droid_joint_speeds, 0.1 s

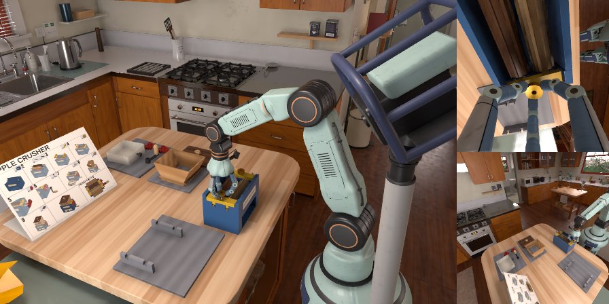R joints 25 13 106 3 56 -147, 403 -189 1083, -1 0 -100, -50 86 0, 24, tips 0 -18 146, 19 11 146, -17 10 146. Torso joints 307. Base. Camera 194 823 1845, 15 -85 -50, -99 -17 -1

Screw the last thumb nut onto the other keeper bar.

[-0.01, 0.01, 0.00, 0.00, -0.01, 0.01, 0.94, 0.000, 0.000, 0.000, 0.000, 0.000, 0.000, 0.000, 0.000, 0.000, 0.000, 0.000, 0.000, 0.00]
